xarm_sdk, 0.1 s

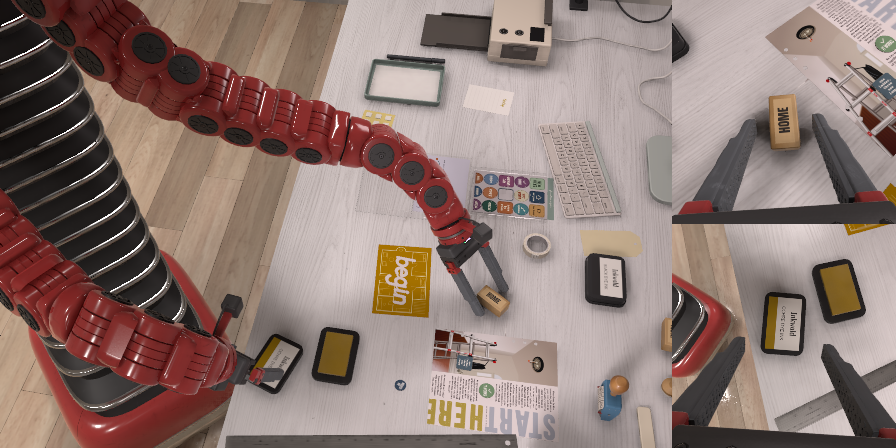R 574 154 96, -21 42 -88, 89 45 0, 80. L 671 575 20, 63 12 -77, 19 -98 0, 58. Camera 1101 13 1150, -51 30 -80, 56 83 -4
right.set_servo_cartesian([574.1, 153.7, 95.7, 179.9, -27.8, 116.7])
right.set_gripper_position(846)
left.set_servo_cartesian([671.4, 575.0, 19.6, 179.9, -39.8, 10.9])
left.set_gripper_position(614)

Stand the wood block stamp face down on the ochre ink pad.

right.set_servo_cartesian([574.1, 153.8, 95.7, 179.9, -27.8, 116.7])
right.set_gripper_position(850)
left.set_servo_cartesian([671.5, 575.2, 19.6, 179.9, -39.8, 10.9])
left.set_gripper_position(189)
